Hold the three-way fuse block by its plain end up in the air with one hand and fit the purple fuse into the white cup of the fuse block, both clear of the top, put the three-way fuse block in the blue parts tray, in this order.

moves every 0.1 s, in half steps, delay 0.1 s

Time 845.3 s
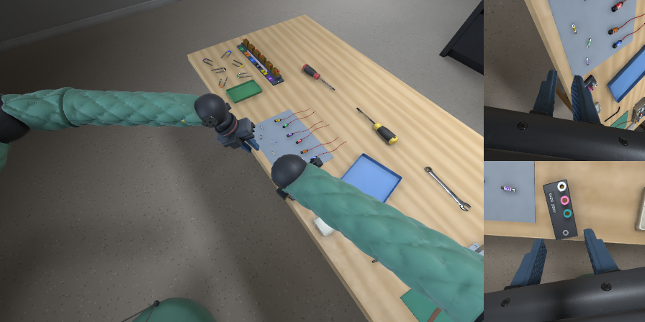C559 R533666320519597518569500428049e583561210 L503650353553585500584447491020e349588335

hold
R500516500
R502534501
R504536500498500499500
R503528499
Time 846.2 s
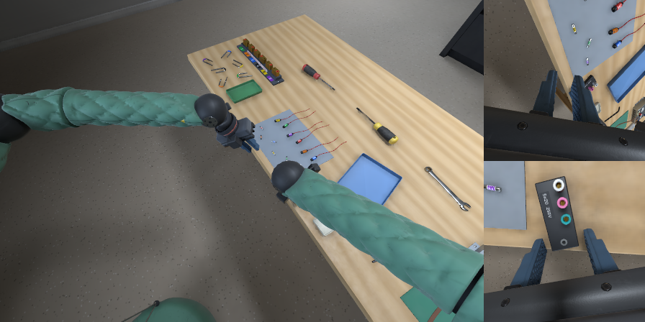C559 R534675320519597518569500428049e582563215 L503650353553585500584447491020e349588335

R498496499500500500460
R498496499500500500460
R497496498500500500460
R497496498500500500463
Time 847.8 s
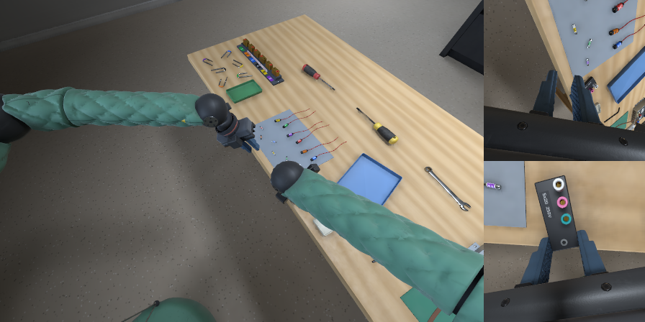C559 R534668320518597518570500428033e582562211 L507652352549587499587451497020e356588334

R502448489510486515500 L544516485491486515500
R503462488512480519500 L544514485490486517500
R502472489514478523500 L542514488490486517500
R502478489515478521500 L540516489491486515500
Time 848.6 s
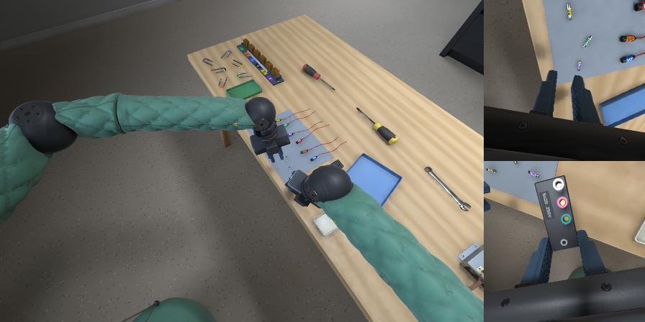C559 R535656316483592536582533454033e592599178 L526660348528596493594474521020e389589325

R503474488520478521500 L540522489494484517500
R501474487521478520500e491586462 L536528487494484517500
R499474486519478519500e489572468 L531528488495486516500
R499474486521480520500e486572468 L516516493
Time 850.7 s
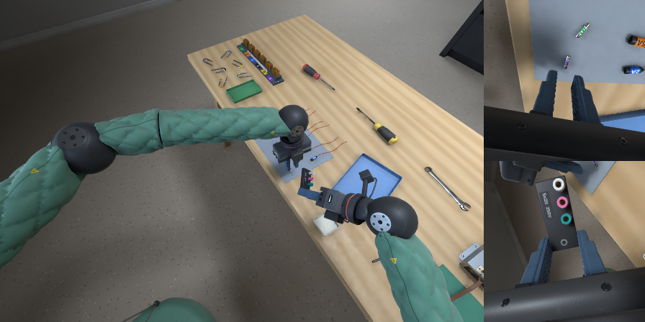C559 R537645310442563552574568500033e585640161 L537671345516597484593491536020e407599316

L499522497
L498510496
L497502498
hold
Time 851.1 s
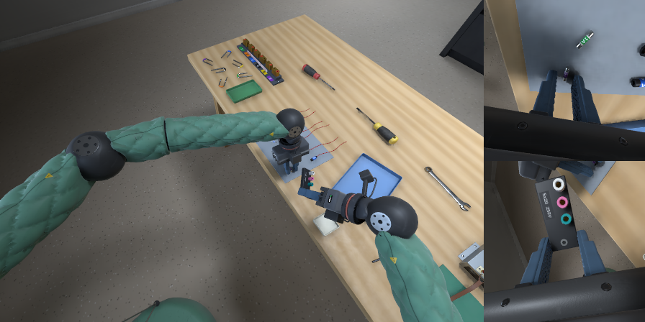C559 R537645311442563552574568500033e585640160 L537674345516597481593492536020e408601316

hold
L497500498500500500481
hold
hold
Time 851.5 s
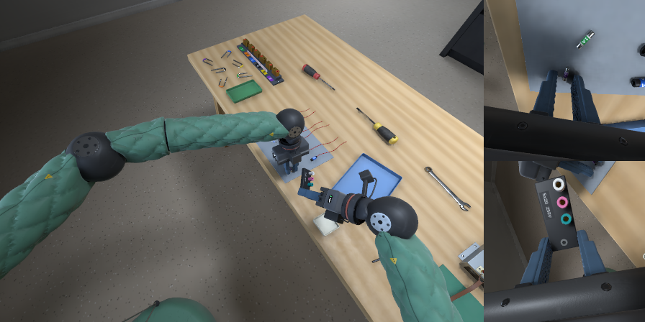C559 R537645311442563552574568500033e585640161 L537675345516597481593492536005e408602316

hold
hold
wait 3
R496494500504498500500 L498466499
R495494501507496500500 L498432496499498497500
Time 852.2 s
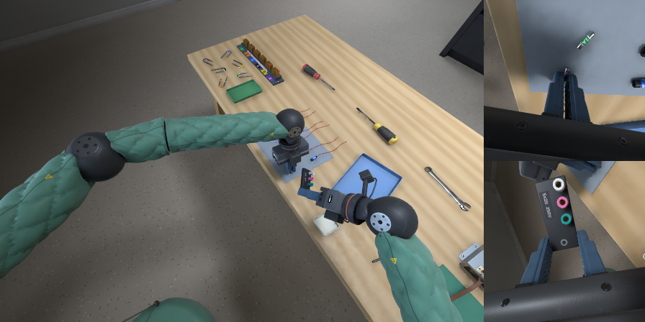C559 R537645311442563552574568501033e585640161 L537674344516597481593492536004e408600316

R495492501508494498500 L499414490494492494500
R493492500508496498500 L500414484487484490500
R493492503508496498500 L501422479481480486500
R493494503509496496500 L502428478477476484500
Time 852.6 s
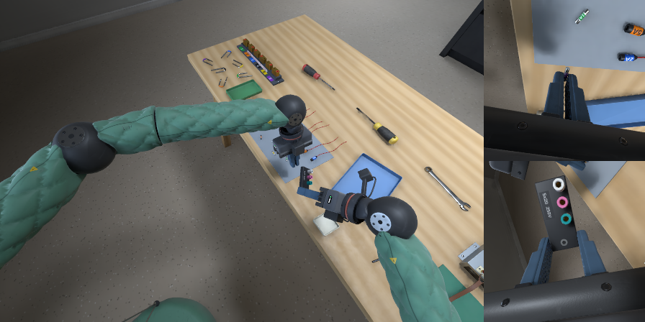C559 R537644311441560553574567507033e584642161 L538657342523595477589489544004e402593319

R495494504509496496500 L503430476475476483500
R495494501510496499500 L503432476474476484500
R495492501510496499500 L504430474473478486500
R495492501508496498500 L504430474472478485500
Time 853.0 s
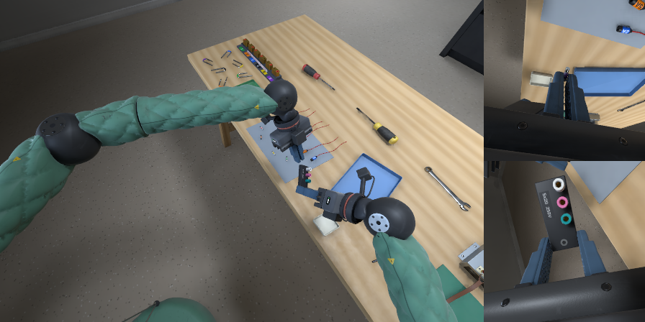C559 R536643313440557556575565515033e583644161 L539640337540584465577490563004e393593323

R495494501508496498500 L503428476472478485500
R493494503508496498500 L503428476471480487500
R493492503509496496500 L503430476470480488500
R495492501511496497500 L503434476470482488500
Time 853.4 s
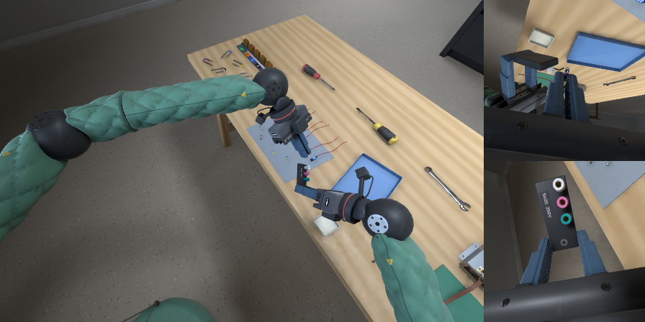C559 R535643314439555557575562521033e583646161 L540627333553573456566497575004e386593326

R495494501510496499500 L505450473470484488500
R495494501508496498500 L509478470474486489500
R496494502 L513522471484490492500
L515552476
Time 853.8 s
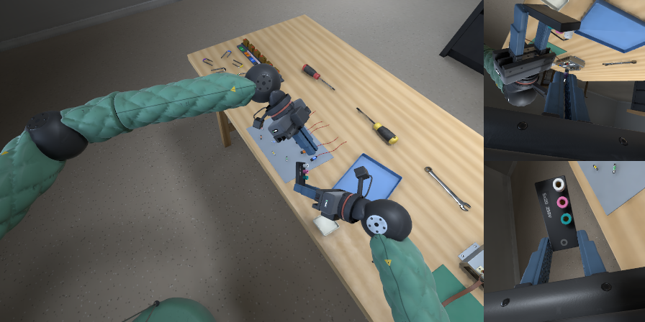C559 R534642314438552559576560527033e582648162 L542620327564559450557508582004e383599328

L507548485
R498496496 L498532492
L495512497
hold
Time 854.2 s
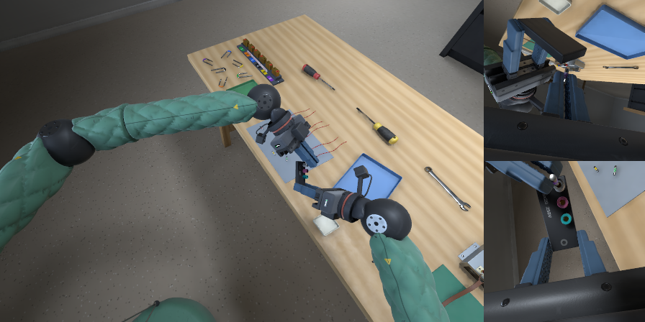C559 R534642315438552559576560527033e582648162 L544630325564558450556509582004e383604328

hold
hold
hold
hold
hold
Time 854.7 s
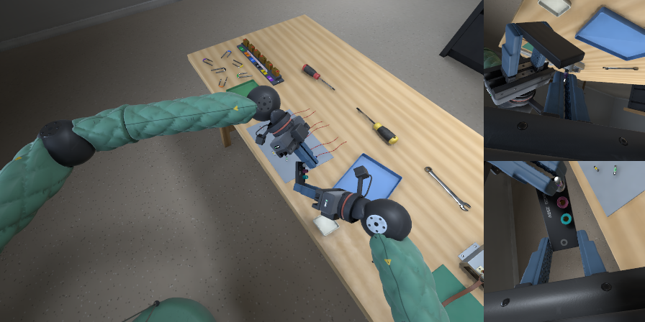C559 R534642315438552559576560527033e582648162 L544630325564558450556509582004e383604328

hold
L498496499
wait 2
L497496498
hold
L494494499499500502500
L494494499
hold
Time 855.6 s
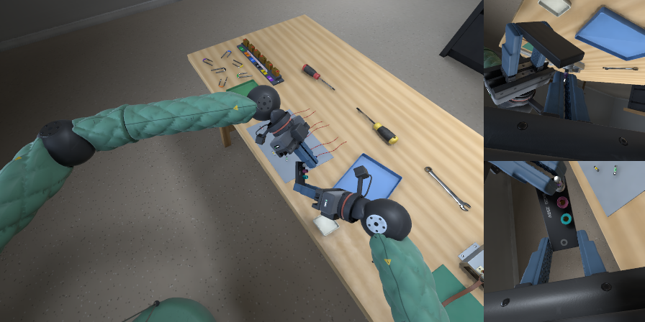C559 R534642315438552559576560527033e582648162 L543630325564558449556510582004e383604328

hold
L496498500
L493500500
L493500500
L495500501
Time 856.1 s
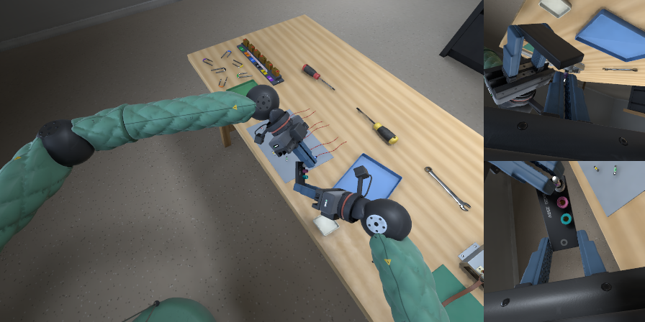C559 R534642315438552559576560527033e582648162 L543630325564558449556510582004e383604328

L493500500
L492500502
L491502504
L491504504
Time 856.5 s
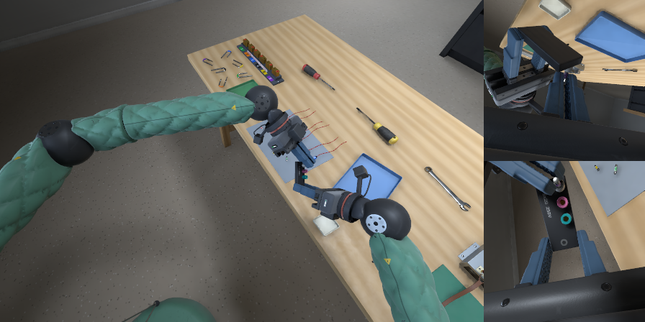C559 R534642315438552558576560527033e582648162 L542631326564558449556510582004e382605329

L492502502
hold
L497496498
L499494497
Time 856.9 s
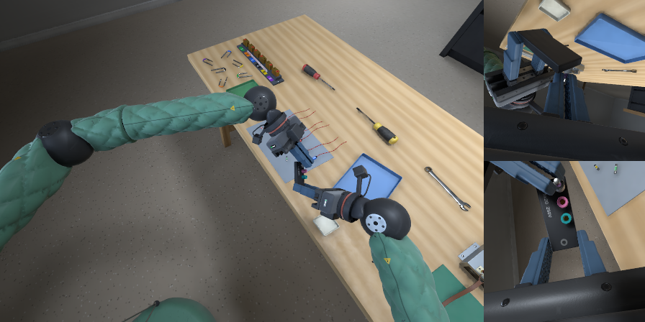C559 R534642315438552558576560527033e582648162 L541631326564558449556509582004e381605329

hold
hold
hold
L494498499
L493500500
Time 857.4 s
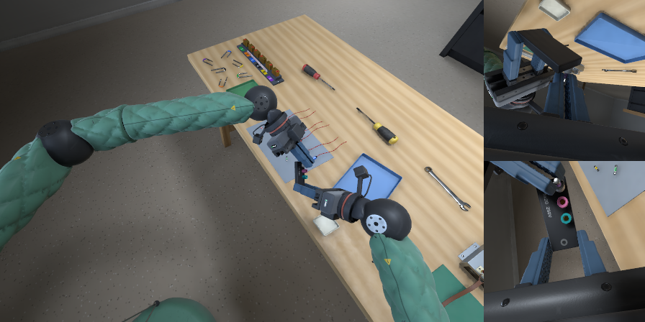C559 R534642315438552559576560527033e582648162 L542631326564558449556509582004e382605329

hold
hold
L497496498
L499496497
hold
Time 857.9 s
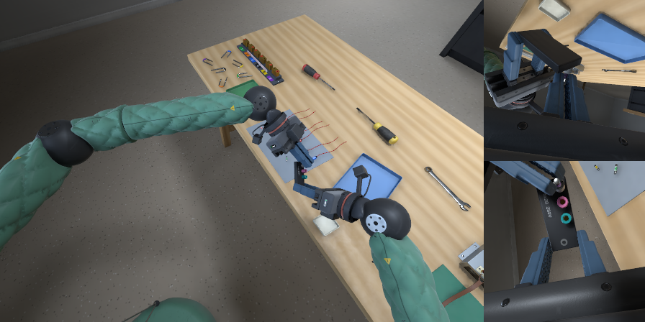C559 R534642315438552559576560527033e582648162 L541631326564558449556509582004e382605329

L497496498
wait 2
L497496498500500500540
L497496498500500500540
L497496498502500501540
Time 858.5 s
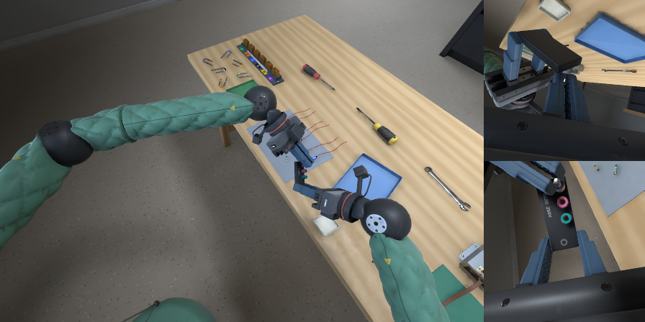C559 R534642315438552559576560527033e582648162 L541631326564558449556510582017e381605329

L497496498502500501540
L499496497500500500540
L499496497500500500534
L497496498
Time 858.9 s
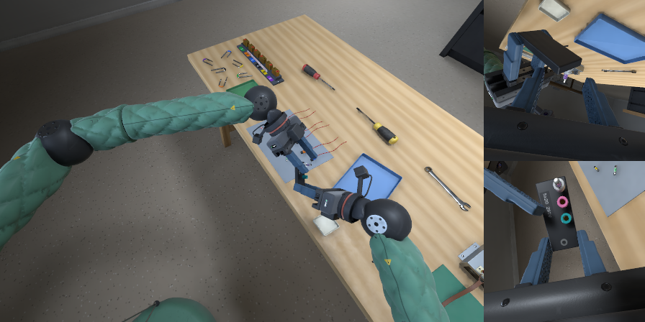C559 R534642315438552559576560527033e582648162 L542631326564558450556509582079e382604329

hold
L496496500
L491500504506500509500
L483504508513502517500
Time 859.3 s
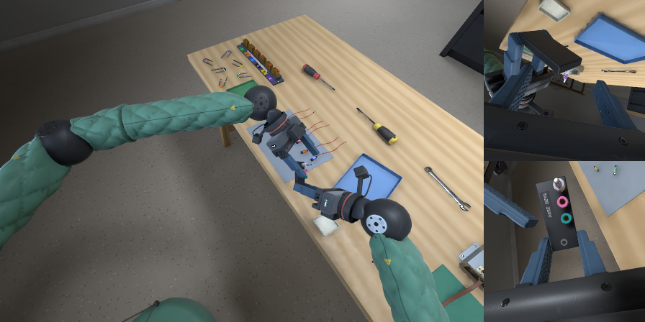C559 R534642315438552559576560527033e582648162 L541632327562561451556509582079e382603329

L479502508514504520500
L479502508516508517500
L488502504532532494500
L496498500548560468500
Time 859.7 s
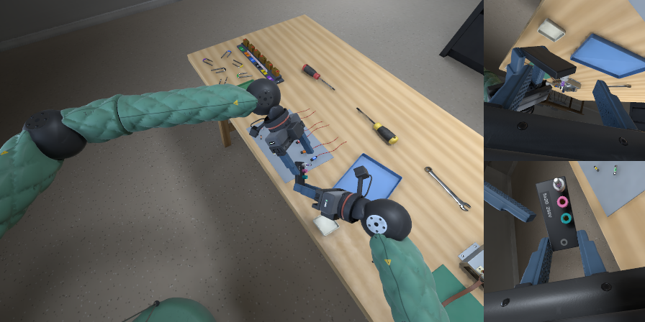C559 R534642314438552559576560527033e582648162 L537633329552572455565501576079e384595328

L497498498553574455500
L497496498554576453500
L498498496553574455500
L498496496554574453500
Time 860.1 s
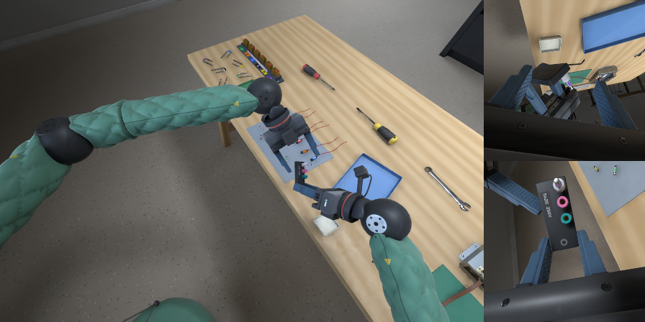C559 R534642315438552559576560527033e582648162 L537633329552573455585453521079e385603328

L499496497552574452500
L499498497550570456500
L505510491533544473500
L510516487511514490500
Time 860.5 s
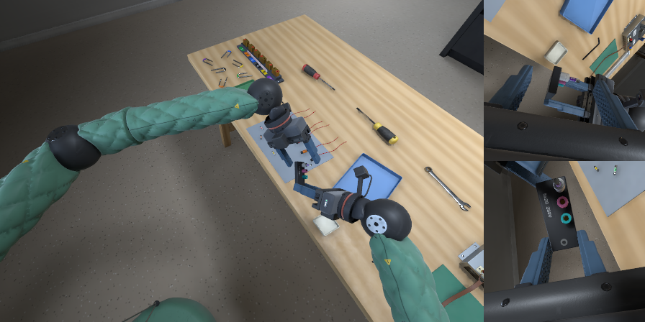C559 R534642315438552559576560527033e582648162 L539635328552573455564432464079e386609327

L507512488
L501500494
hold
L497496498
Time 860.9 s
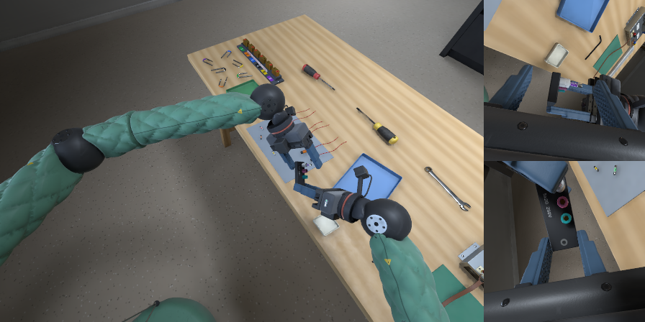C559 R534642315438552559576560527033e582648162 L539636327552573455564432464079e387610327

L498496499500500500460
L498496499500500500460
L497496498500500500460
L497496498500500500474
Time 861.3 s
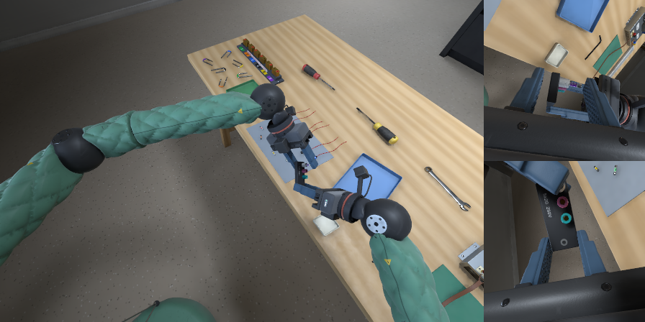C559 R534642315438552559576560527033e582648162 L539636327552573455564432464034e387610326

hold
hold
hold
hold
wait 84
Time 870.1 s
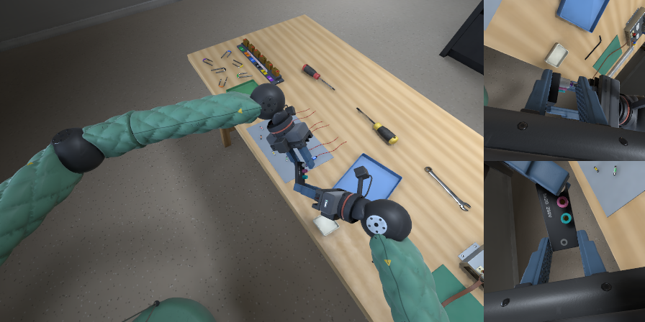C559 R534642314438552559576560527033e582648161 L540636327552573455564432464031e387610327

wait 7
L497498498500500500504
hold
hold
L498496496502500501521
hold
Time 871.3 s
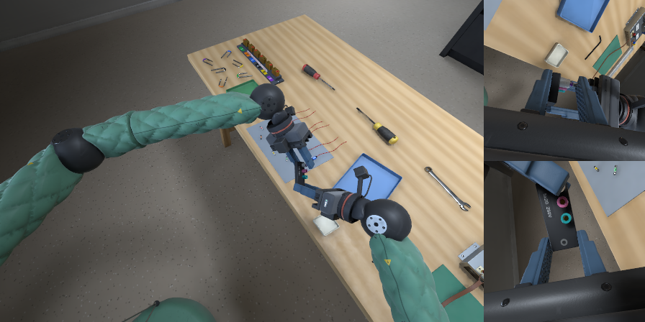C559 R534642315438552559576560527033e582648162 L539636327552573455564432464052e387610327

hold
hold
L492488505
L483474513
L470462519
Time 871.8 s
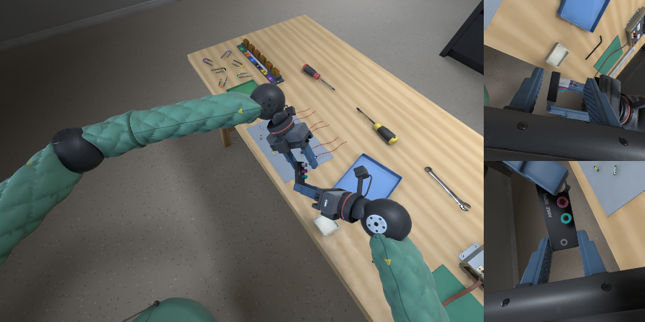C559 R534642315438552559576560527033e582648162 L538634328552573456564433464052e386609327

L464458518
R510502499496502495500 L451456515
R540516503488508486500 L431454510
R562528505480512479500 L411450507
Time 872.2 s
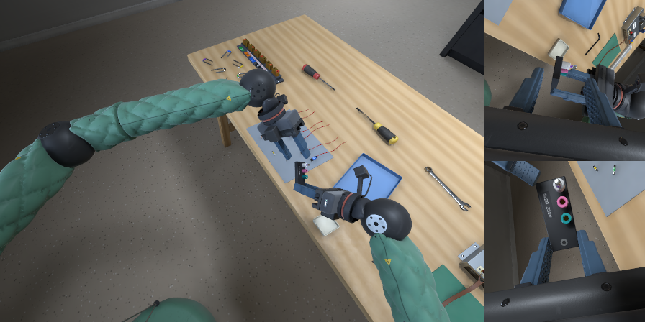C559 R538644315442557558579557522033e583645162 L527625332552573456564433464052e376605331

R569530507478514475500 L405450503
R570528505479514473500 L425462501
R570528505481514474500e521422520 L462480498
R574530505480516476500
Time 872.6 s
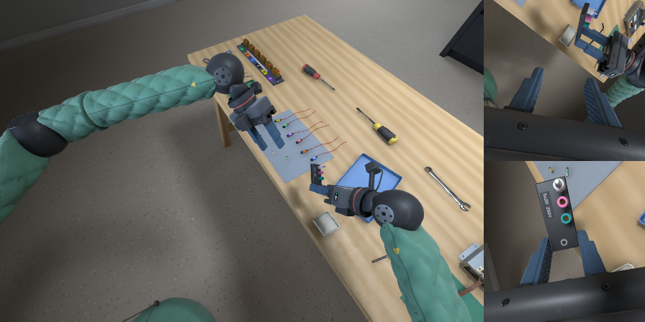C559 R554651317460575553590544506033e587632164 L512618332552573456564432464052e362602334

R572530504478516475500
R572528504479516473500
R570526505482516472500
R568526504481516474500
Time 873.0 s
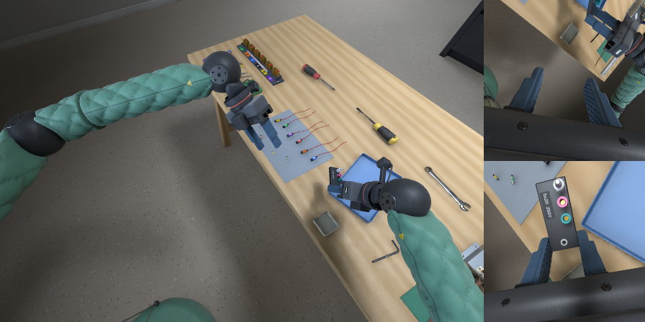C559 R568658318478587545595528491033e590619168 L513618332552573456565432464052e361602334

R569526502481516474500
R567530501482514475500
R567534501482514475500
R554526500487512478500
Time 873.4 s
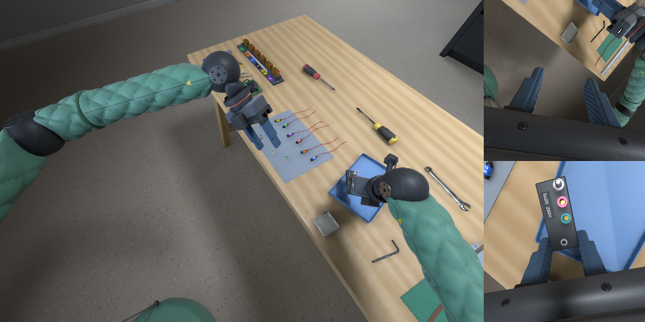C559 R584666320500594533597508477033e592602176 L513618332552573455564432464052e362602334

R523508500493506489500
R504498498498502496500
hold
hold
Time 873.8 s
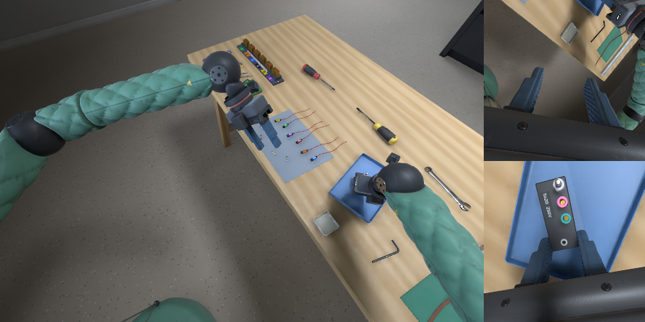C559 R590668320509596528596499473033e592597179 L513618332552573455564432464052e361602334

R496496495
R496498495
R498512496502500501500
R498526496
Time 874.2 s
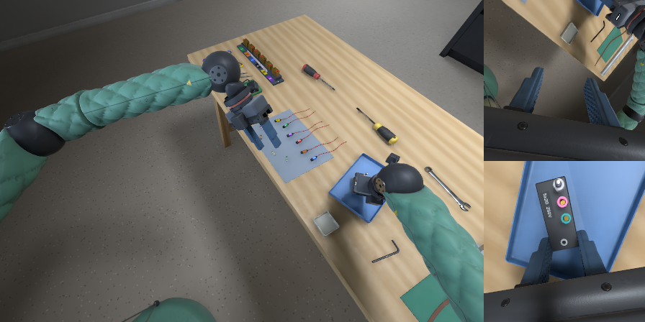C559 R589670320508595528596500473033e592598179 L513618332552573455564432464052e362602334

R498524496503500499500
R498510496
R499502495 L497496498
R498498496500500500516
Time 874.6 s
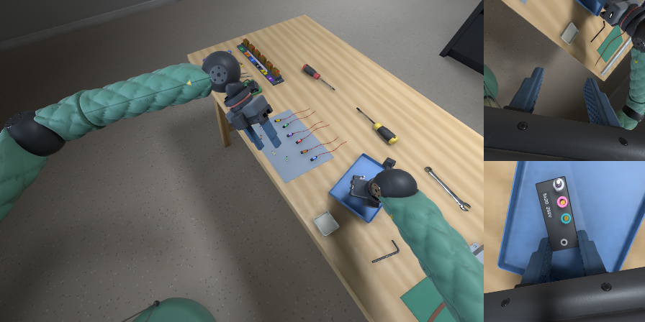C559 R589674320508595530596500473033e592598179 L513618332552573455564432464052e362602334

R498496496
hold
hold
hold
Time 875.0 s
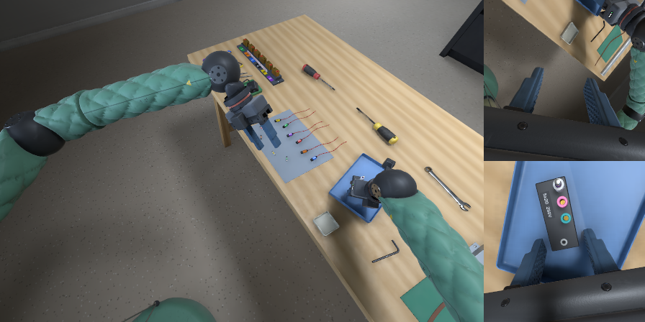C559 R589674320508595529596500473049e592598179 L513618332552573455564432464052e361602334

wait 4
R497494493
hold
hold
hold
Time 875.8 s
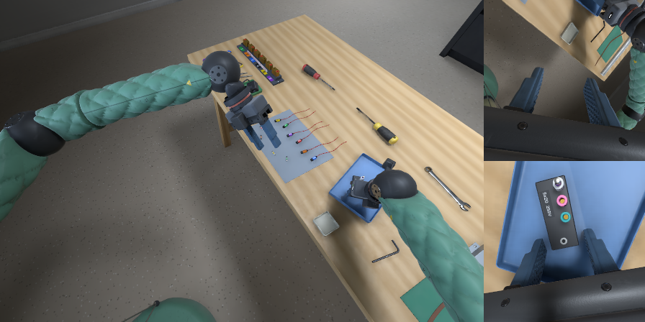C559 R589674320508595529596500473049e592599178 L513618332552573455564432464052e361602334

R498466496
R496436495501500498500
R488420488507500492500
R479422478514500488500e497566466
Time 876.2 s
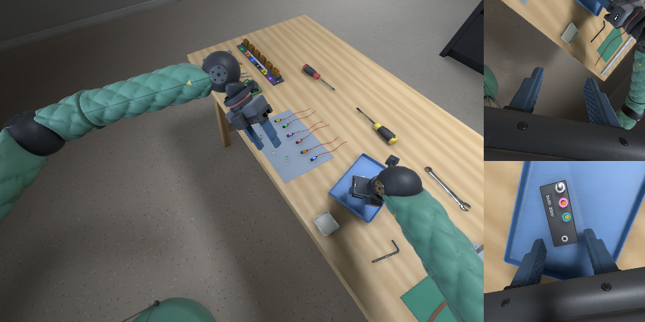C559 R589666320510595530596499473049e592604175 L513618332552573455564432464052e361602334

R470424468521500480500e491596457
R465426462526500473500e485598456
R462428463527500472500e483584459
R462430465526500473500e482568468
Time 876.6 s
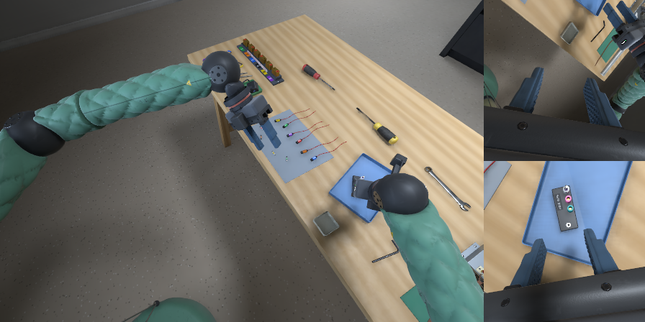C559 R582648312526584548595487471049e588628164 L513618332552573456564432464052e361602334

R477456477515500483500
R491482492506500494500
hold
hold
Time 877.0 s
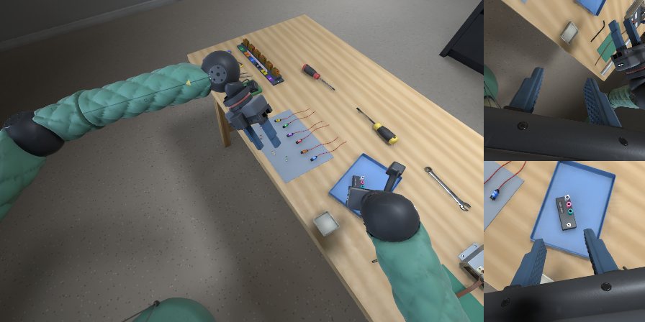C559 R579642309532578554594482470049e586634161 L513618332552573455564432464052e362602334

hold
hold
hold
R496496500
hold
